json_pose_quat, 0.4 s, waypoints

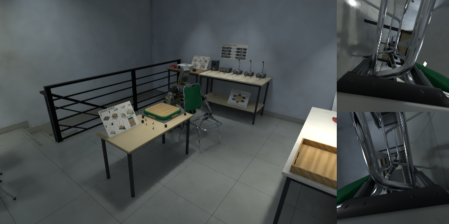R 395 -197 342, 21 98 1, -1 1 -100, 94. L 397 170 342, 20 -98 0, 1 0 100, 95. Base. Camera 2385 -2099 1720, -72 56 -40, 61 79 0
{"right": {"position": [0.395, -0.197, 0.342], "rotation": [0.707, -0.699, 0.080, -0.069], "gripper": 0.094}, "left": {"position": [0.397, 0.170, 0.342], "rotation": [0.705, 0.702, 0.077, 0.068], "gripper": 0.095}, "base": [0.000, 0.000, 0.000]}

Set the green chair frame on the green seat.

{"right": {"position": [0.452, -0.136, 0.470], "rotation": [0.704, -0.705, 0.060, -0.060], "gripper": 0.084}, "left": {"position": [0.452, 0.233, 0.470], "rotation": [0.704, 0.705, 0.058, 0.058], "gripper": 0.084}}
